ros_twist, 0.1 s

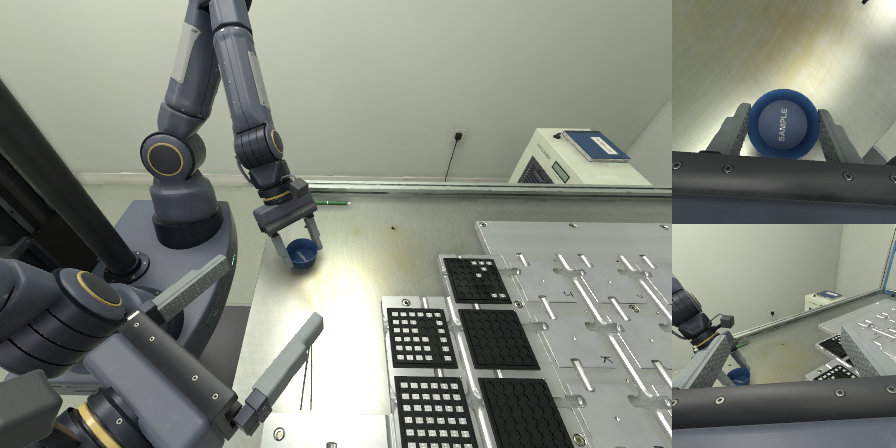R 359 -238 265, 54 84 -7, 84 -54 4, 110. L 360 7 24, 33 -39 -86, -77 -64 0, 64. Camera 431 -386 517, -1 69 -72, 100 2 1

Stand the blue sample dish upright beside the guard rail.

right_twist: {linear: {x: 0.000, y: 0.000, z: 0.000}, angular: {x: 0.00, y: 0.00, z: 0.00}}
right_gripper: {position: 0.110}
left_twist: {linear: {x: 0.004, y: 0.008, z: 0.049}, angular: {x: 0.00, y: 0.00, z: 0.00}}
left_gripper: {position: 0.057}
